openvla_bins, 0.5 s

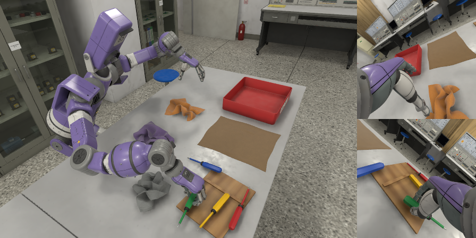R 53 276 820, 4 81 59, 93 18 -31, 17, tips 16 30 124, 20 63 125, 4 62 125, -12 60 122. L 67 -215 1217, 4 81 59, -98 -7 16, 96, tips 15 12 123, 21 -106 124, 4 -106 125, -12 -107 122. Base. Camera 1543, -4 -81 -59

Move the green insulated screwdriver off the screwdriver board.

128 98 115 130 162 152 6 128 128 128 128 128 128 128 128 128 128 128 128 128 128 128 128 128 128 255 128 128 128 128 128 128 128 128 128 128 128 128 128 128 128
